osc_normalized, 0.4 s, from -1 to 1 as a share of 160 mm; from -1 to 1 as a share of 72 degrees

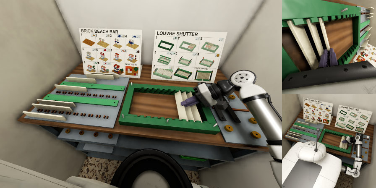R 587 -128 856, -9 70 -71, -8 71 70, 7. Base. Camera 249 18 1236, 68 16 -72, 22 -97 0

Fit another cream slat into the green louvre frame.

[0.002, -0.007, 0.013, 0.000, 0.000, 0.000, 0.62, 0.000, 0.000, 0.000]
